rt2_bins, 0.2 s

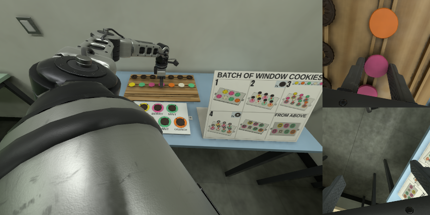R 306 -152 400, 0 0 -100, 0 100 0, 110. L 409 565 34, 0 0 -100, -58 -82 0, 39. Base. Head 57 50. Camera 82 65 500, 35 54 -77, 84 -54 0

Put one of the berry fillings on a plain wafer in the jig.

0 128 128 128 128 128 128 0 116 113 143 128 128 128 167 128 128 128 128 128
